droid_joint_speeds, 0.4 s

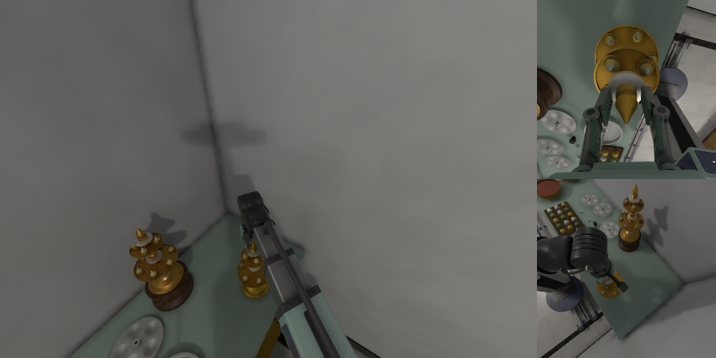R joints -57 102 76 76 0 -102 -139, 378 501 287, 0 0 -100, 27 -96 0, 39. Torso joints 699. Base. Camera 31 216 909, 71 43 -56, 52 -85 0

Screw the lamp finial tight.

[0.00, 0.00, 0.000, 0.000, 0.00, 0.00, -0.87, 0.60, 0.000, 0.000, 0.000, 0.000]
